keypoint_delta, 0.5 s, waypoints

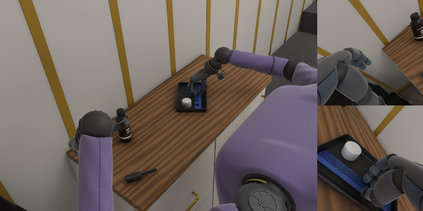R 108 801 1097, -3 100 0, -99 -3 12, 10, tips 17 28 105, 26 54 106, 7 54 106. L -229 597 553, 0 100 0, 76 0 -65, 83, tips 17 11 104, 26 -92 107, 7 -92 107. Camera 822, -5 62 79, 100 8 0

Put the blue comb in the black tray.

R500500501510501498490500500t499494501i500505501m500505501 L500500501
